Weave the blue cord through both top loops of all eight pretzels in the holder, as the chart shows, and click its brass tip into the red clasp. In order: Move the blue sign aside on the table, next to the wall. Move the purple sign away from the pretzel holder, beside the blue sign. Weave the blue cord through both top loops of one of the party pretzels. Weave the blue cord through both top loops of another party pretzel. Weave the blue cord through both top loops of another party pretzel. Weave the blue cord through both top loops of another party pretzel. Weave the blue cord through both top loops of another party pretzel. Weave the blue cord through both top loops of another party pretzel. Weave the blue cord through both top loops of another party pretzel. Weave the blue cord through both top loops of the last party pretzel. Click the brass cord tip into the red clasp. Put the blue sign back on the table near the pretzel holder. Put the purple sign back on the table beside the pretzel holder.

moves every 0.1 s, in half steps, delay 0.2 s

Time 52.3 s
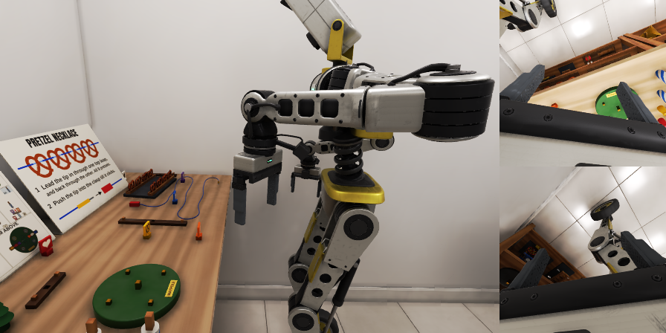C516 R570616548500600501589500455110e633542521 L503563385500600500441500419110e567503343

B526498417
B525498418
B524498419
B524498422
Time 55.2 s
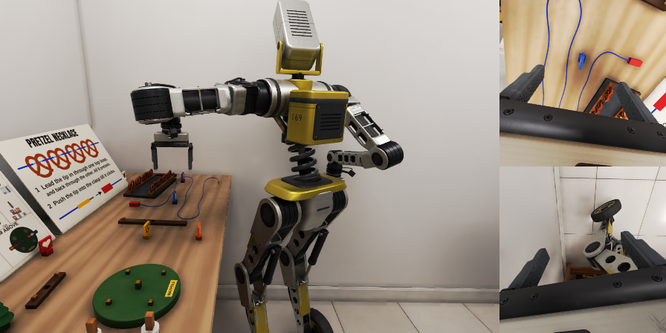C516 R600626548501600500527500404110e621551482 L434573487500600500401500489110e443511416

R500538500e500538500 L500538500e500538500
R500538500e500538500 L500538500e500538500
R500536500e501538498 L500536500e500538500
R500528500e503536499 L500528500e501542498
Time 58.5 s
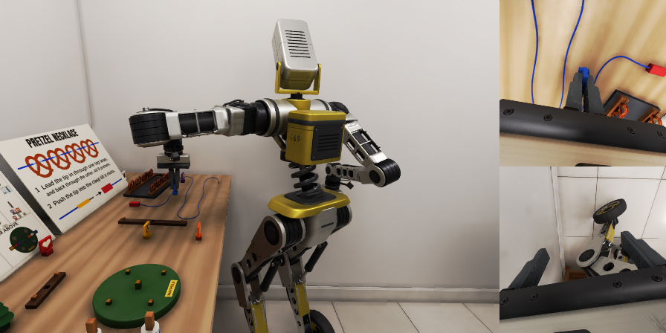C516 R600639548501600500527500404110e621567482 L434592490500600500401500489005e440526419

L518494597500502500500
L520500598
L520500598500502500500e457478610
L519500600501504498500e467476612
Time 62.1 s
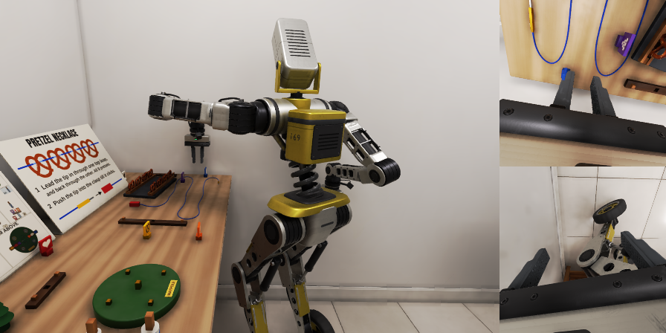C516 R600640548501600500527500404110e621566482 L440587562500600500400500499026e424518495

L448502445498504499500
L461502457500504500500
L479502477
hold
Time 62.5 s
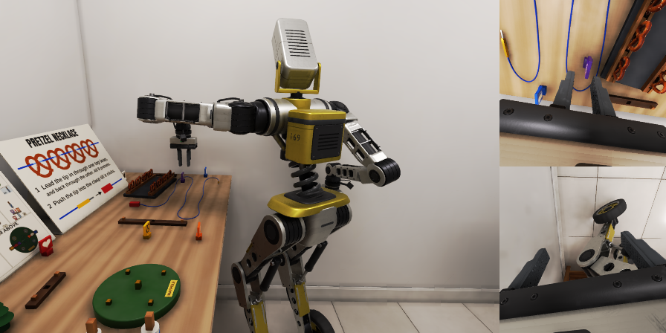C516 R600639548501600500527500404110e621566482 L429587550500600500400500501026e420519480

L500500500
hold
L499502502500498500503
L500520511500494500500
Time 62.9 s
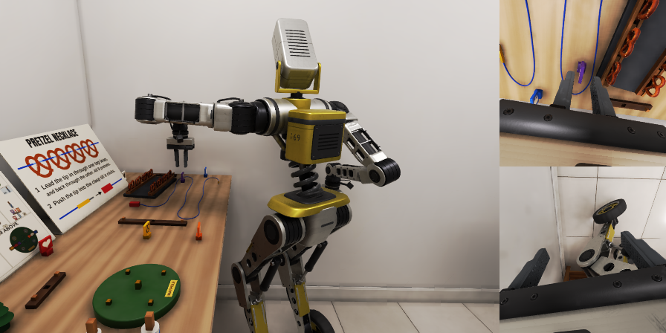C516 R600639548501600500527500404110e621566482 L426587547500600500400500502026e420520476

L503538519500492500500e504508529
L503552514e503510525
L500552506500498500500
L498542499
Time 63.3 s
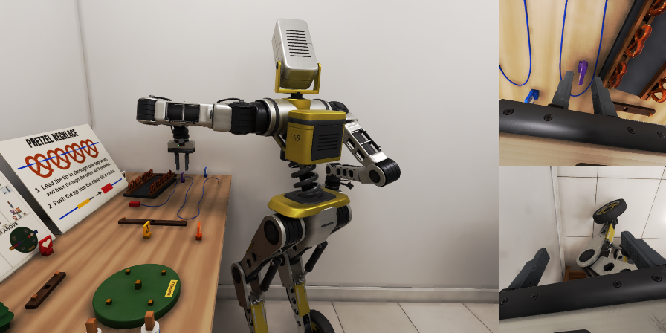C516 R600640548501600500527500404110e621567482 L427593550500600500400500498029e420521479

L500526500
L500512500
L500504500500500500471
hold
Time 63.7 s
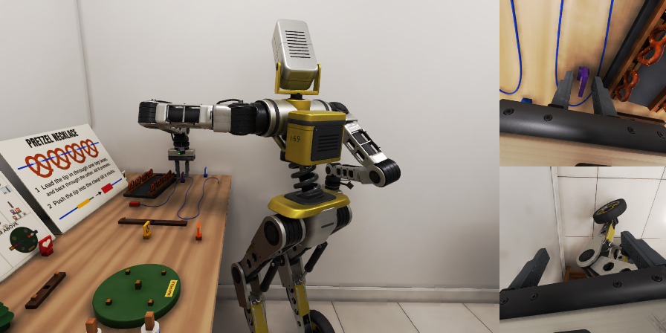C516 R600639548501600500527500404110e622567482 L427601550500600500400500498029e420524481

hold
hold
hold
hold
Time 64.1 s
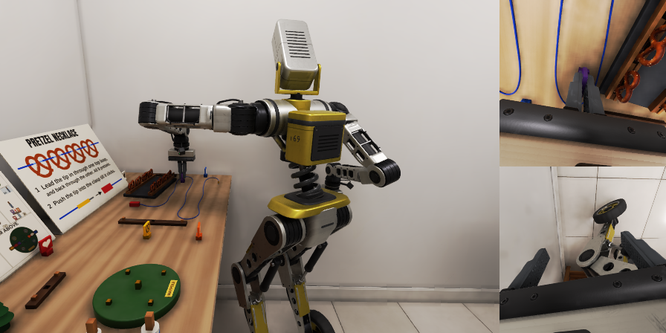C516 R600639548501600500527500404110e622567482 L427601550500600500400500498005e420524482

L500480500
L501458503
L503436508
L509428516
L522444543500498500500
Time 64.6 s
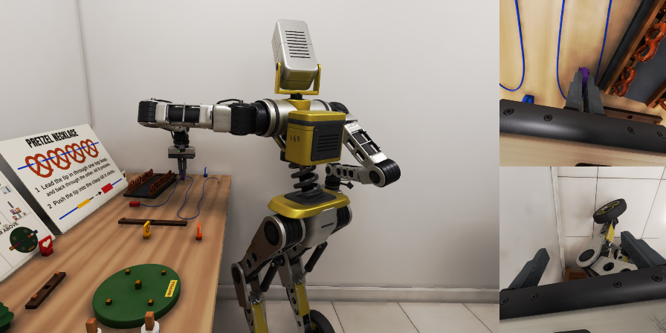C516 R600639548501600500527500404110e622567482 L427598550500600500400500498005e420522481

L534472567
L538494577e521492577
L537510575e526498577
L529538557
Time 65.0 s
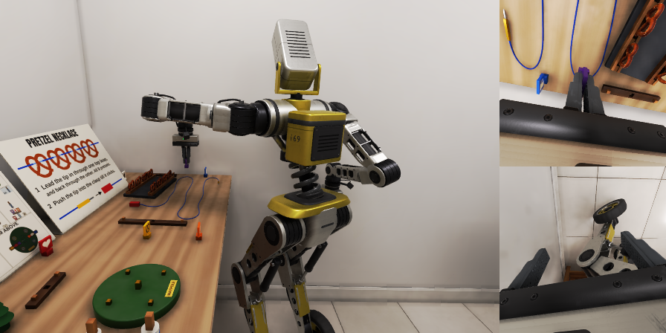C516 R600639548501600500527500404110e622567482 L431585559500600500400500497005e422519488

L519564533
L507564516
L502550505
L500532500
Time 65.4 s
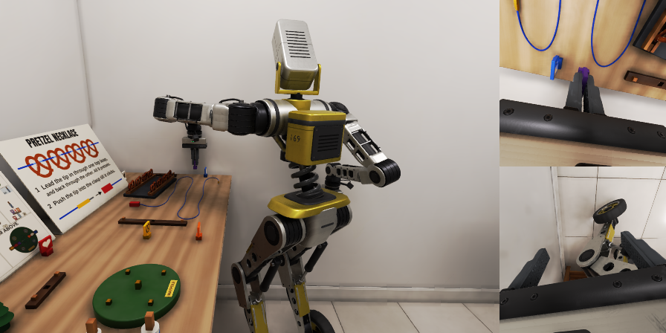C516 R600640548501600500527500404110e621567482 L437593571500600499400500497005e426522502

L498518499
L500508500
L500504500500498500521
hold
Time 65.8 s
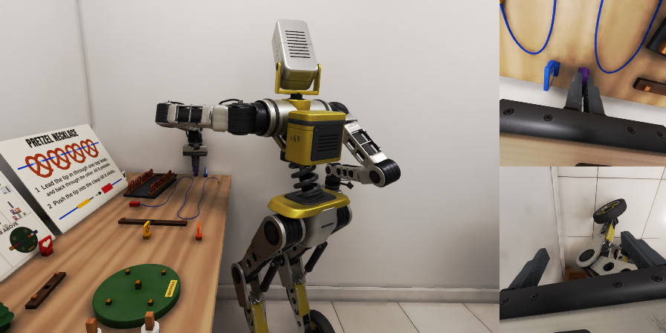C516 R600639548501600500527500404110e621567482 L437601572500600500400500497005e427526503

hold
hold
L502498501
L500490500
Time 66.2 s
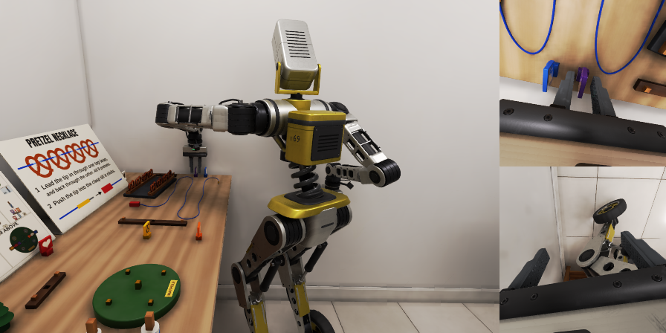C516 R600639548501600500527500404110e621567482 L437601572500600500400500496026e427526503

L500480500
L500464500
L500448500e499470497
L500442500
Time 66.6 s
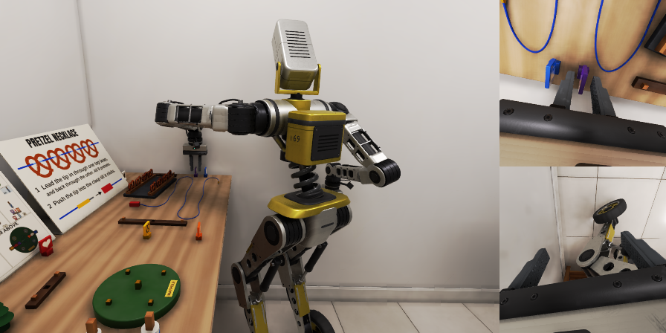C516 R600639548501600500527500404110e621567482 L437599572500600500400500496026e427525503

L504448495
L526464478500498500500
L553476458500496500500
L571482444500494500500
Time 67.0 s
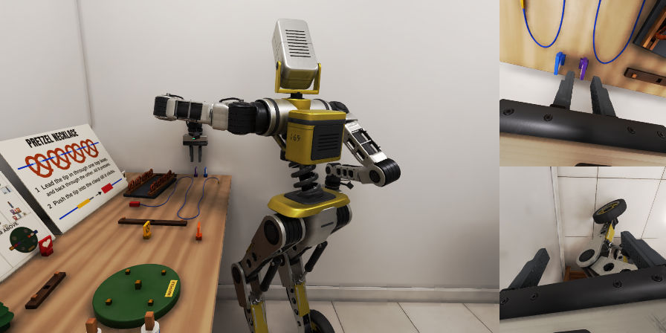C516 R600640548501600500527500404110e621567482 L438586571500600500400500496026e426519502

L578482438500494500500e491482473
L581482435498494499500e492482476
L579482434498494499500e495484481
L567484445498494499500
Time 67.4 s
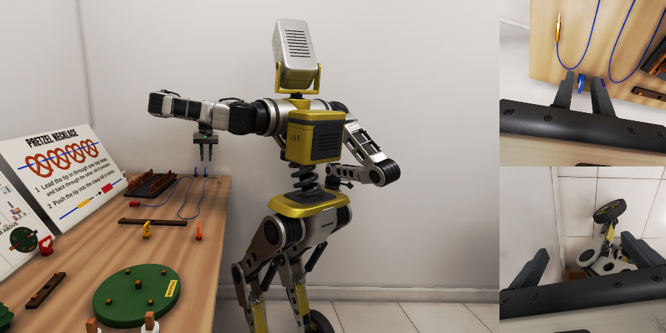C516 R600640548501600500527500404110e621567482 L454582559500600501400500492026e424516495

L551488458498494499500
L530494477
L511500494500498500500
hold
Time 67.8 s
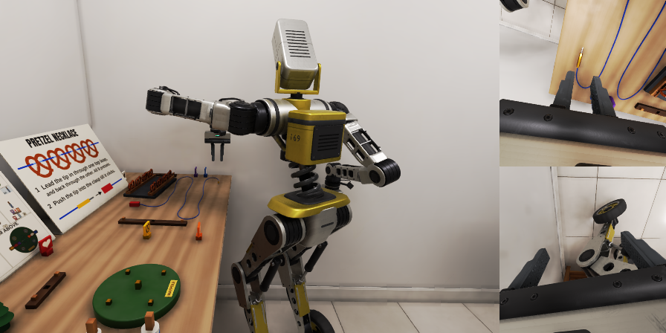C516 R600639548501600500527500404110e621567482 L467579548500600500401500488026e423513492

L500500500
L499504502
L498528510500502500500
L499556519500504500500
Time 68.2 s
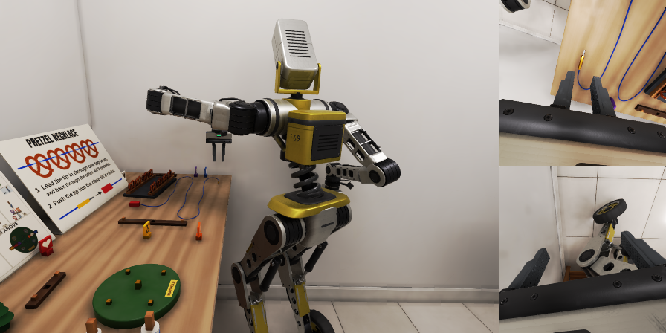C516 R600639548501600500527500404110e621567482 L468579548499600500401500487026e423513493

L499578525498504499500
L499588525501504498500e510540530
L499576519501504498500e506532522
L500554511
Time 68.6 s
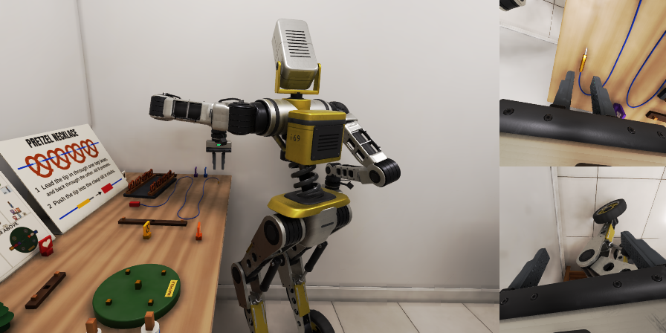C516 R600639548501600500527500404110e621567482 L468593552500600499401500489026e424519497

L500528504
L499510502502500501500
hold
hold
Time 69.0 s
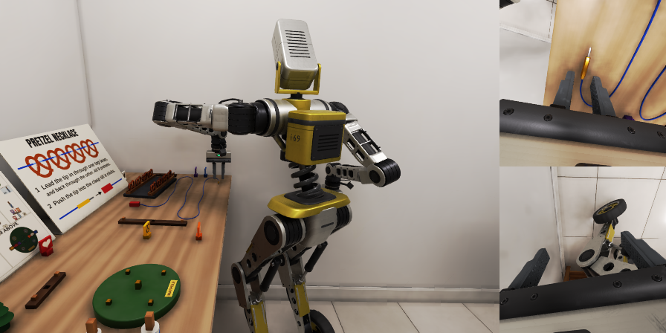C516 R600639548501600500527500404110e621567482 L468603555500600500400500491026e426524501

L501500498500500500492
L500502500
L499504502500502500500
L499506502
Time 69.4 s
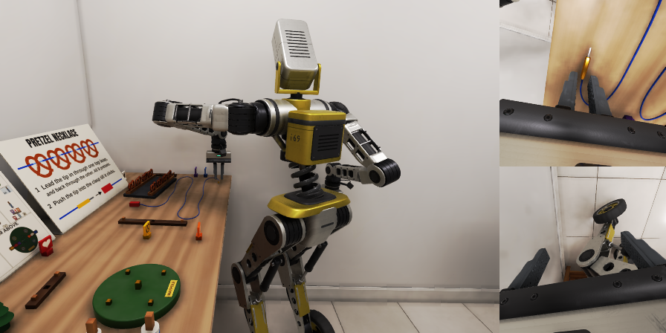C516 R600639548501600500527500404110e621567482 L468603555500600500400500491017e426525500

L500508500
L500508500
L500506500
L500506500
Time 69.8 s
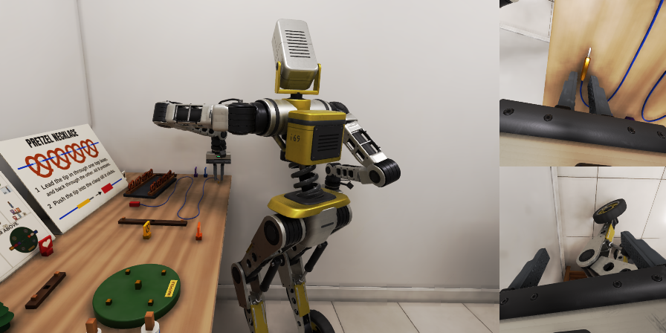C516 R600639548501600500527500404110e621567482 L468604555500600500400500492018e426525501

L500508500
L500508500
L500506500
L500506500
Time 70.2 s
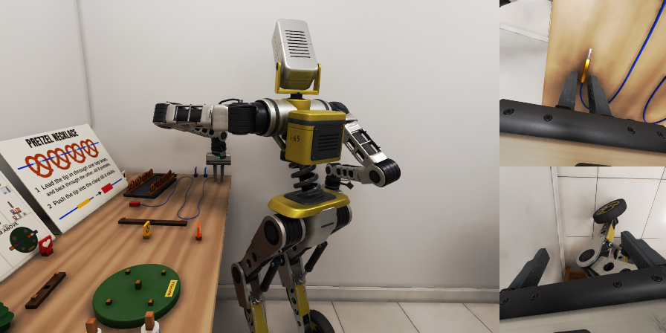C516 R600639548501600500527500404110e621567482 L467606555500600500400500492018e426526501

L500506500
L500506500
L500510500
L500500500
hold
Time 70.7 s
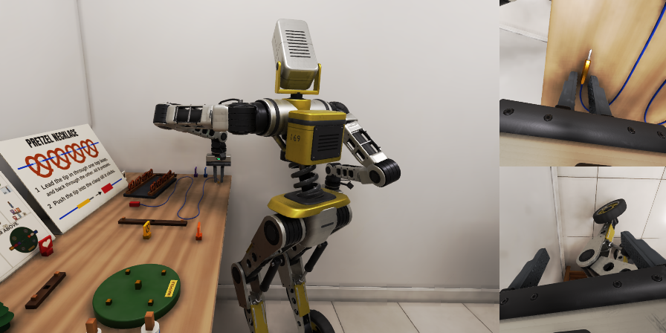C516 R600639548501600501527500404110e621567482 L467607555500600500400500492018e426527501

hold
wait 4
L499500502500500500482
hold
hold
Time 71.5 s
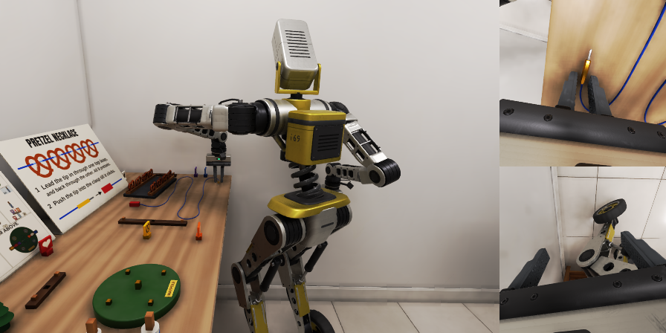C516 R600639548501600500527500404110e621567482 L467607555500600500400500492018e426527501

hold
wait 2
L494472498500514500500
L484444496500532500500
L468424494500556500500
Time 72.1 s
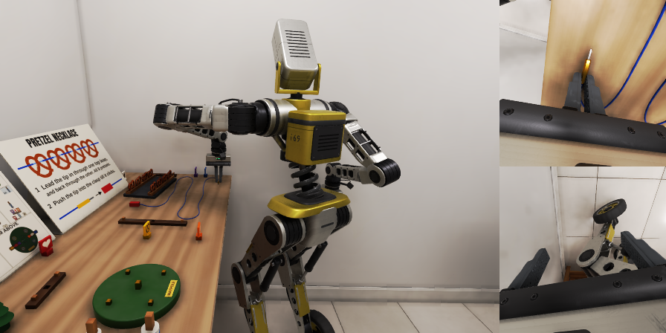C516 R600639548501600500527500404110e621567482 L467607555500600500400500492006e426527501

L454418491500576500500
L435426485499584502500
L419440481499586502500e486472443
L409456481498586499500e486480437
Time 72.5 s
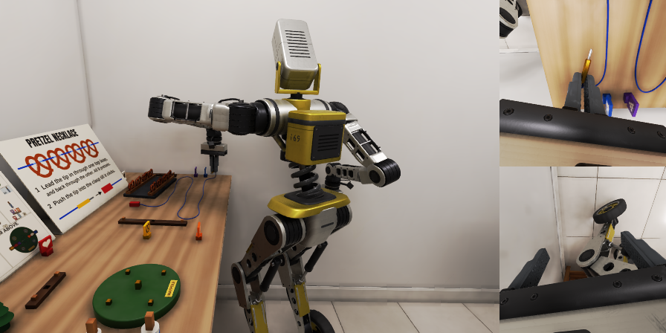C516 R600639548501600500527500404110e621567482 L461592554500600501405500531006e423519494

L403470479498586499500e489492440
L399488478499586502500e492504450
L401502478501586503500e494504455
L415512482500588500500
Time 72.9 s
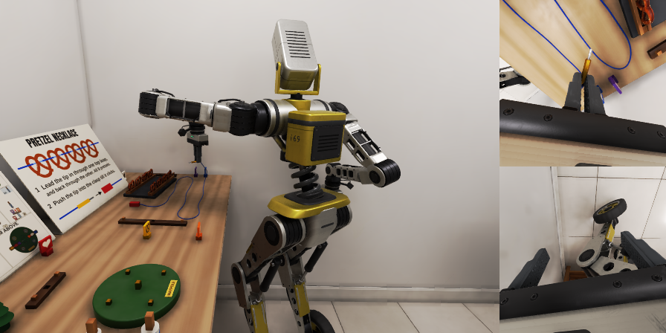C516 R600640548501600500527500404110e622567482 L442581549501600500443501582006e420516481

L434514487500582500500
L464510492499550502500
L490502498501518503500
L500498500
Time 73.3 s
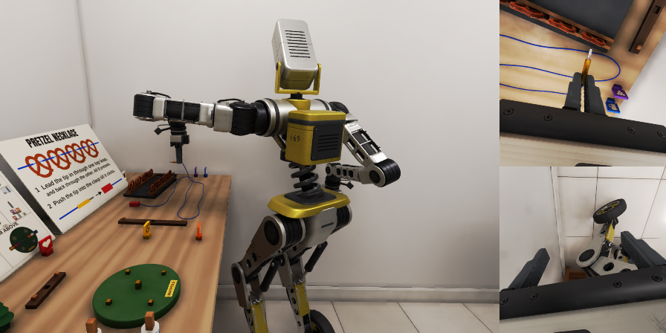C516 R600639548501600500527500404110e621567482 L423583545501600500503500600006e420517474

L500500500500500500500
L500500500
hold
L502500501
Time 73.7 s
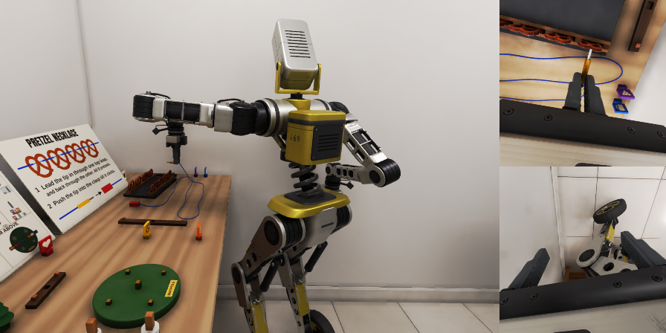C516 R600639548501600500527500404110e621567482 L422583544500600500510500599006e419518473

L509508506
L516518508
L522528511
L522534511
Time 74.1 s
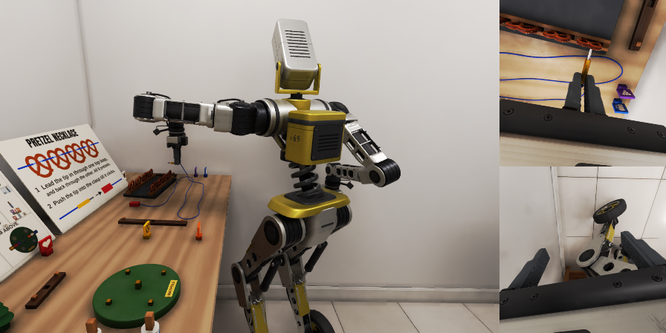C516 R600639548501600500527500404110e621567482 L423584545500600500510500599006e420518474

L512538507
L502540505
L497534503
L497526501
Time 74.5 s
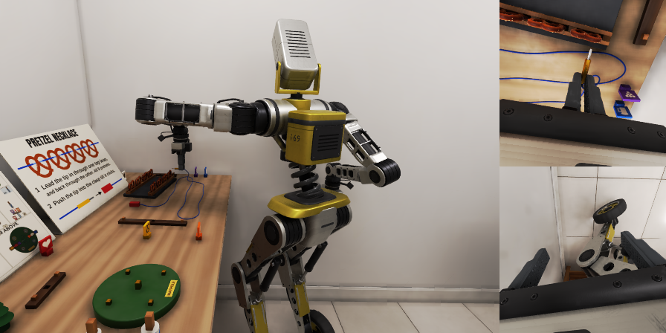C516 R600639548501600500527500404110e621567482 L426592547500600500510500599006e420520477

L498514499
hold
hold
hold
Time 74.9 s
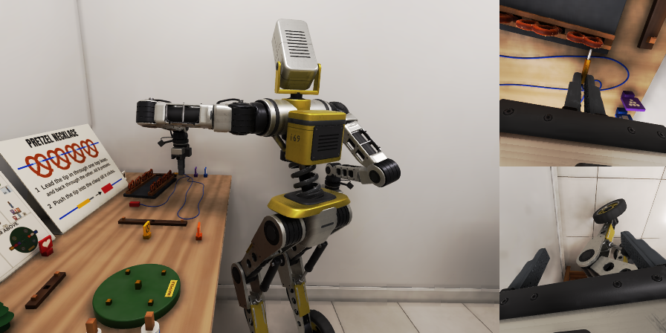C516 R600639548501600500527500404110e621567482 L426597547500600500510500599006e420523478

L487498501
L473498502
L469500503
L471500504e499496504
L474500505e499496504
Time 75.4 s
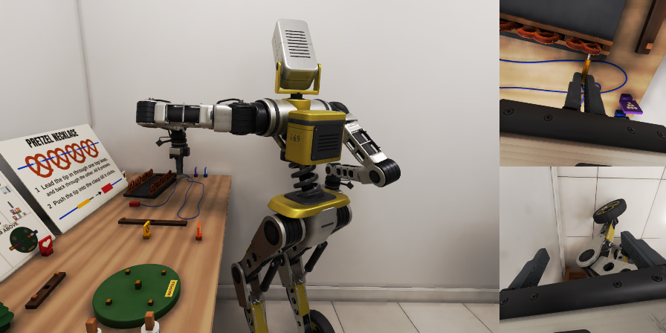C516 R600639548501600500527500404110e621567482 L424596547500600500510500599006e420523478

L476500506e500500504
L481504503e499502504
L489502502e501500503
Le499500502
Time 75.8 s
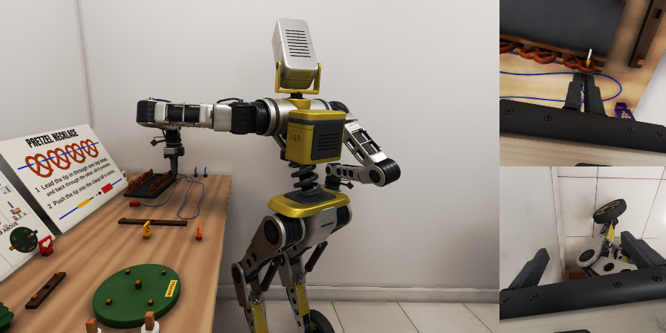C516 R600640548501600500527500404110e621567482 L417596548500600500510500599006e420523479

L499500502500500500511
hold
hold
hold
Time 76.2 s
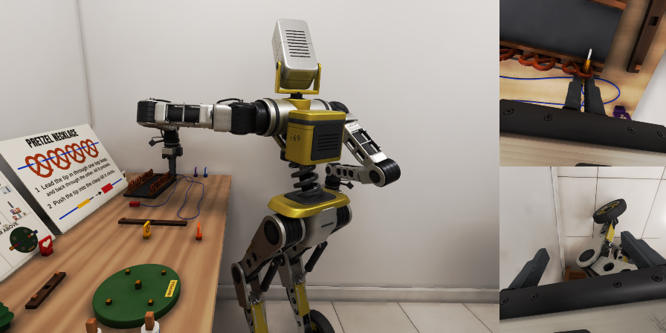C516 R600639548501600500527500404110e621567482 L416597549500600500510500599010e420523479

L500498500
L501484498
L501468498
L498464499
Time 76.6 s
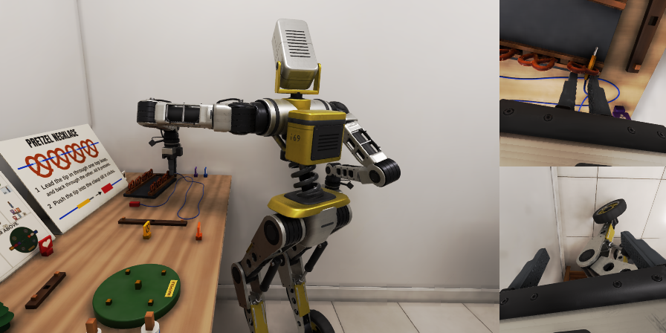C516 R600639548501600500527500404110e621567482 L416597549500600500510500599017e420523479

L493468502500500500507
L474480507
L456494508
L461506506
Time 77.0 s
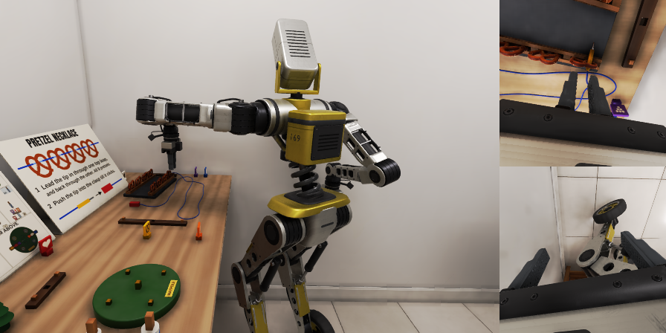C516 R600639548501600500527500404110e621567482 L415590549500600500510500599025e420520478

L475514503
L487522501
L496528500
L500520500
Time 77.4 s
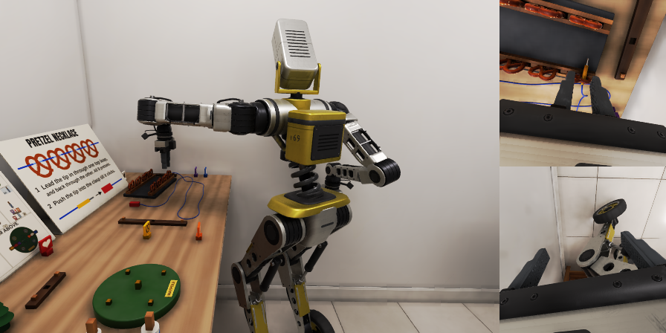C516 R600639548501600500527500404110e621567482 L408590550500600500510500599024e420521480

hold
hold
L502506507500500500493
L502514511e501500513
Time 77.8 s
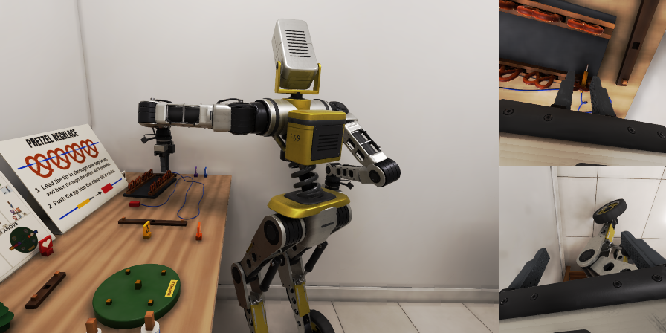C516 R600639548501600500527500404110e621567482 L407594550500600500510500599024e420523481

L501532509e503506514
L499544502e502516511
L501534498e502510507
L500514500500500500482e500506504
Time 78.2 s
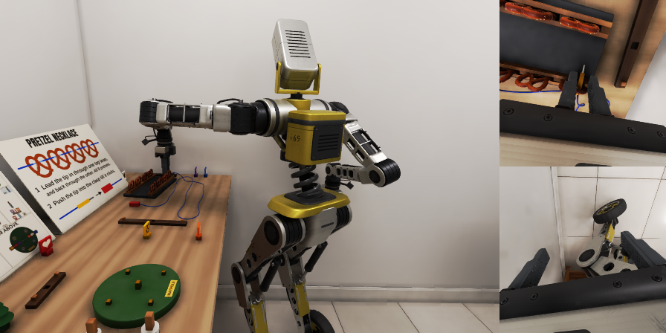C516 R600640548501600500527500404110e621567482 L407596551500600500510500599017e420524483

hold
hold
hold
L500504500
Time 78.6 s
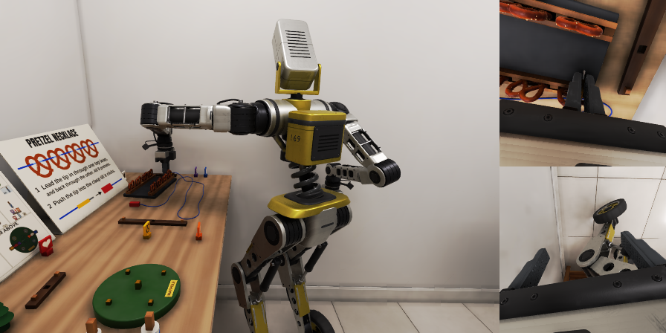C516 R600640548501600501527500404110e621567482 L407602551500600500510500599006e421525484

L493504502
L487506501
L478508502
L470508501501500509500
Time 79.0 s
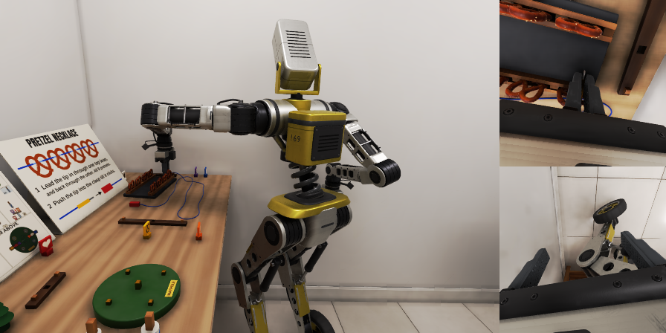C516 R600640548501600501527500404110e622567482 L407602552500600500510500599006e421525484

L460506497504500540500
L455502493508500572500
L469498497507500559500
L490500503506500524512
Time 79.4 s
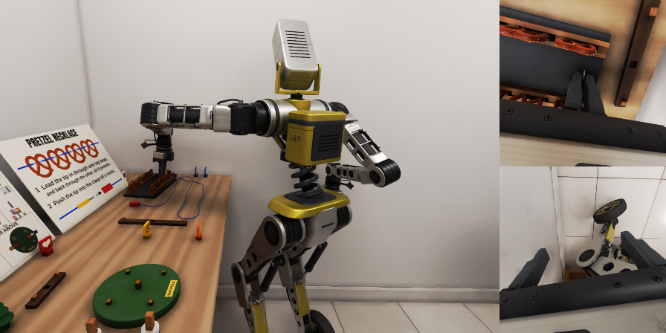C516 R600640548501600500527500404110e622567482 L400603551481598501510501599006e421525484

hold
hold
hold
L500500500498500499500
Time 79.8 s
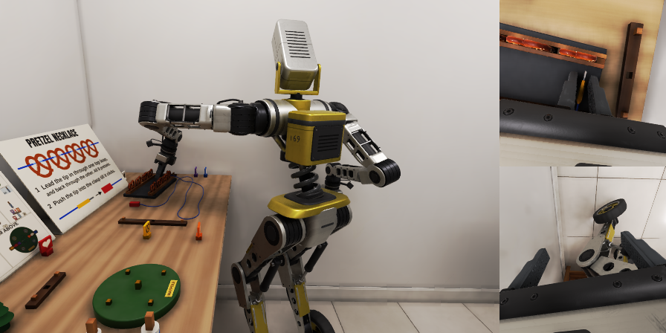C516 R600639548501600500527500404110e621567482 L398603551463593504510500599018e420524482

L511500498497500480500
L527502498494500455500
L534502496494500448500
L533502498496500455500
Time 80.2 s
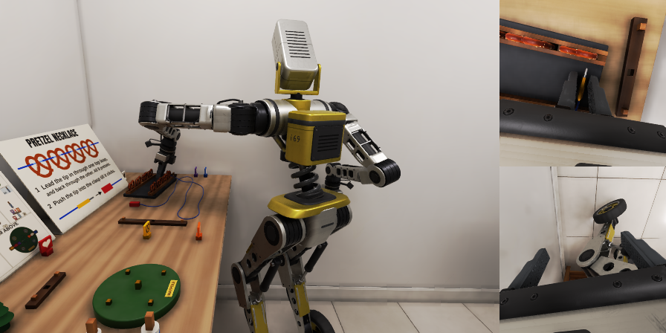C516 R600639548501600500527500404110e622567482 L399603551473596503510500599018e420524482

L522502498498500473500
hold
L502500501499500497500
hold
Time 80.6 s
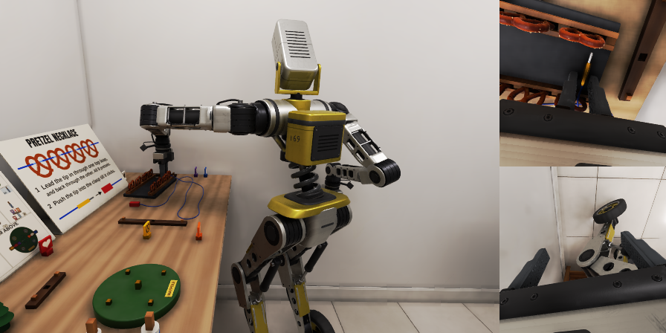C516 R600639548501600500527500404110e622567482 L405603551499600500510500600018e420526483

L500500500500500500500
hold
L502502501500502500500
L507502503
L508502501500502500500
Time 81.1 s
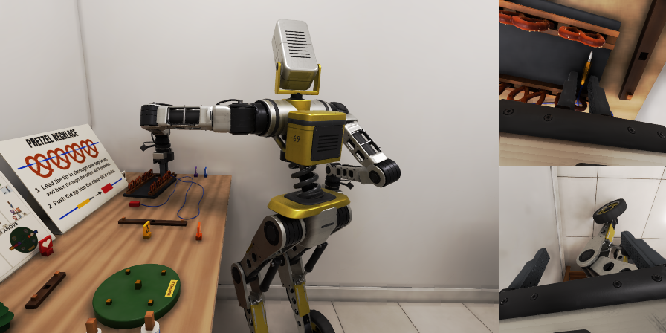C516 R600639548501600500527500404110e622567482 L405603551500600500510500599018e420526484

L503500499500502500482
hold
L500500500
hold
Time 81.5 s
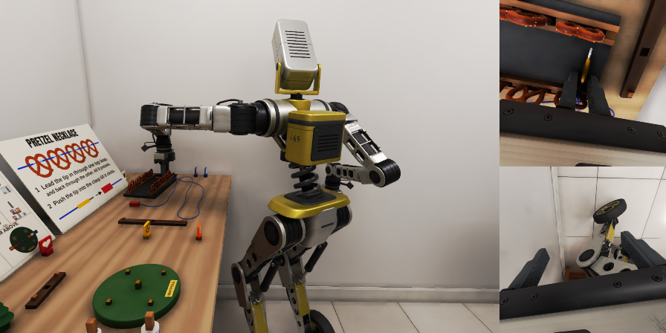C516 R600639548501600500527500404110e622567482 L406603551500600500512500599007e421526484

L499500502500496500500
L497488503500468500500e500488504
L496474505500432500500e500482500
L493470506499412502500e500482500
